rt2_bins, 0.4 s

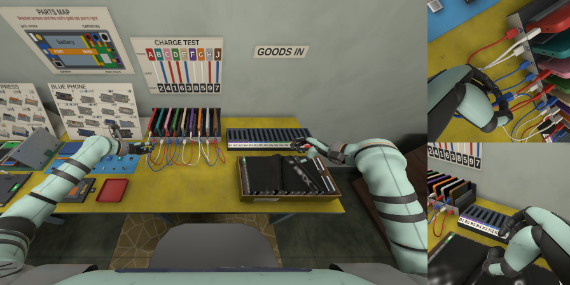R 380 -281 1015, 2 57 -82, 100 -4 0, 14, tips 14 21 90, 14 58 92, 5 37 63. L 491 271 913, 36 -92 -14, -12 -20 97, 2, tips 16 -28 91, 16 -48 92, 5 -38 53. Base. Head 0 49. Camera 98 0 1442, 62 0 -79, 0 -100 0

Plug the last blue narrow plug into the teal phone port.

0 128 128 128 128 128 128 210 128 128 128 128 128 128 128 128 128 166 131 115 93 134 168 254 128 128 127 128 129 127 128 128 128 128 128 128 128 128
